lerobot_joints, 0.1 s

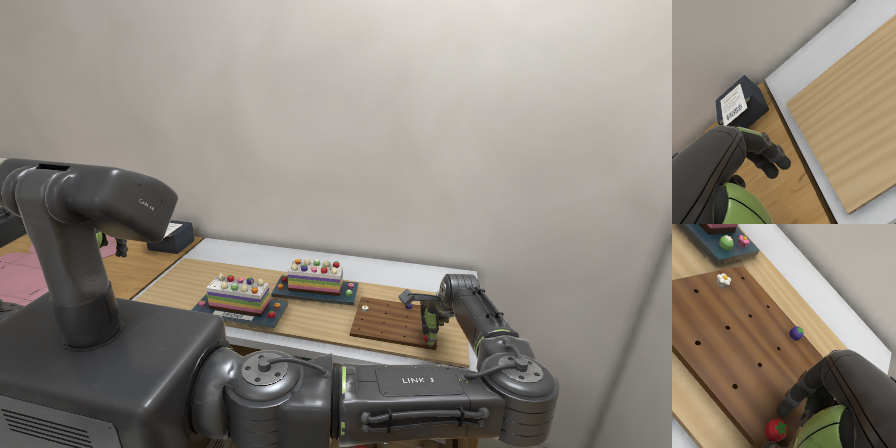R joints 88 78 -94 93 91 -47 -3, 509 -421 889, 0 0 -100, 95 30 0, 13, tips 15 27 124, 15 67 126, 7 43 74, -9 41 66, -21 39 59. L joints 67 84 -48 115 78 -76 29, 444 392 1012, 0 0 -100, -100 1 0, 69, tips 15 -5 124, 23 -89 125, 6 -88 125, -10 -40 66, -22 -39 60. Torso joints 363. Base. Camera -303 -392 1536, 88 22 -42, 24 -97 1
{"right_j1.pos": 88.2, "right_j2.pos": 77.6, "right_j3.pos": -94.4, "right_j4.pos": 92.8, "right_j5.pos": 91.4, "right_j6.pos": -46.9, "right_j7.pos": -2.9, "right_grip.pos": 14, "right_thumb_x.pos": 14.8, "right_thumb_y.pos": 26.9, "right_thumb_z.pos": 124.5, "right_index_x.pos": 14.9, "right_index_y.pos": 66.7, "right_index_z.pos": 125.6, "right_middle_x.pos": 6.5, "right_middle_y.pos": 43.4, "right_middle_z.pos": 73.9, "right_ring_x.pos": -9.5, "right_ring_y.pos": 40.6, "right_ring_z.pos": 66.2, "right_little_x.pos": -21.3, "right_little_y.pos": 39.4, "right_little_z.pos": 59.2, "left_j1.pos": 67.0, "left_j2.pos": 83.8, "left_j3.pos": -48.0, "left_j4.pos": 114.6, "left_j5.pos": 77.6, "left_j6.pos": -76.1, "left_j7.pos": 29.3, "left_grip.pos": 71, "left_thumb_x.pos": 14.9, "left_thumb_y.pos": -5.0, "left_thumb_z.pos": 124.4, "left_index_x.pos": 23.4, "left_index_y.pos": -88.8, "left_index_z.pos": 125.3, "left_middle_x.pos": 6.2, "left_middle_y.pos": -88.4, "left_middle_z.pos": 125.2, "left_ring_x.pos": -10.3, "left_ring_y.pos": -40.0, "left_ring_z.pos": 66.3, "left_little_x.pos": -21.8, "left_little_y.pos": -38.6, "left_little_z.pos": 60.0, "t1.pos": 363.1, "forward.pos": 0.0, "left.pos": 0.0, "turn_left.pos": 0.0}

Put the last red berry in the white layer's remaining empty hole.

{"right_j1.pos": 88.1, "right_j2.pos": 77.4, "right_j3.pos": -94.4, "right_j4.pos": 92.6, "right_j5.pos": 91.4, "right_j6.pos": -46.9, "right_j7.pos": -3.0, "right_grip.pos": 5, "right_thumb_x.pos": 14.8, "right_thumb_y.pos": 32.9, "right_thumb_z.pos": 124.5, "right_index_x.pos": 14.9, "right_index_y.pos": 60.7, "right_index_z.pos": 125.7, "right_middle_x.pos": 6.5, "right_middle_y.pos": 43.6, "right_middle_z.pos": 73.5, "right_ring_x.pos": -9.5, "right_ring_y.pos": 40.6, "right_ring_z.pos": 66.3, "right_little_x.pos": -20.9, "right_little_y.pos": 39.4, "right_little_z.pos": 58.4, "left_j1.pos": 67.0, "left_j2.pos": 83.7, "left_j3.pos": -48.0, "left_j4.pos": 114.6, "left_j5.pos": 77.6, "left_j6.pos": -76.1, "left_j7.pos": 29.3, "left_grip.pos": 72, "left_thumb_x.pos": 15.0, "left_thumb_y.pos": -4.9, "left_thumb_z.pos": 124.0, "left_index_x.pos": 23.4, "left_index_y.pos": -88.8, "left_index_z.pos": 125.3, "left_middle_x.pos": 6.1, "left_middle_y.pos": -88.5, "left_middle_z.pos": 125.2, "left_ring_x.pos": -10.4, "left_ring_y.pos": -40.2, "left_ring_z.pos": 65.5, "left_little_x.pos": -21.5, "left_little_y.pos": -38.6, "left_little_z.pos": 60.0, "t1.pos": 363.1, "forward.pos": 0.0, "left.pos": -0.1, "turn_left.pos": 0.0}
